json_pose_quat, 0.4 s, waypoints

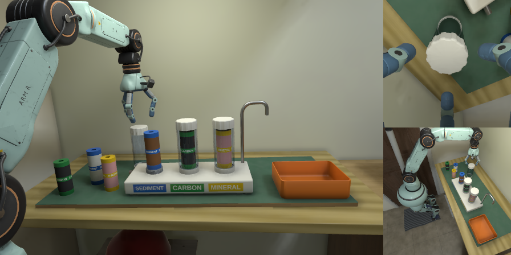R 547 -137 215, 4 -2 -100, -36 93 -3, 79, tips 0 -48 146, 41 24 146, -41 24 147. Base. Camera -383 -359 385, 97 4 -23, 2 -100 -6
{"arm": {"position": [0.547, -0.137, 0.215], "rotation": [0.020, -0.184, 0.983, -0.014], "gripper": 0.079, "thumb": [0.000, -0.048, 0.146], "index": [0.041, 0.024, 0.146], "middle": [-0.041, 0.024, 0.147]}, "base": [0.000, 0.000, 0.000]}

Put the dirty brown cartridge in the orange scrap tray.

{"arm": {"position": [0.488, -0.158, 0.255], "rotation": [0.096, -0.132, 0.985, -0.059], "gripper": 0.080, "index": [0.042, 0.024, 0.146], "middle": [-0.042, 0.024, 0.146]}, "base": [-0.001, 0.000, 0.000]}
